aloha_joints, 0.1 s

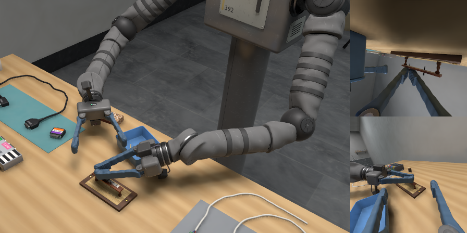R joints 38 32 -53 76 -54 28 -95, 675 -54 69, 54 83 -16, 84 -54 0, 124. L joints 34 18 -42 76 -135 21 -22, 735 20 56, 76 -60 -26, 62 79 0, 2. Camera 1160 620 798, -61 -51 -60, -67 74 6
[0.587, 0.314, -0.731, 1.327, -2.351, 0.370, -0.387, 0.01, 0.661, 0.565, -0.930, 1.335, -0.945, 0.493, -1.656, 1.00]

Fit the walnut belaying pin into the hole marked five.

[0.587, 0.314, -0.734, 1.324, -2.346, 0.366, -0.389, 0.09, 0.661, 0.565, -0.931, 1.334, -0.945, 0.494, -1.656, 1.00]
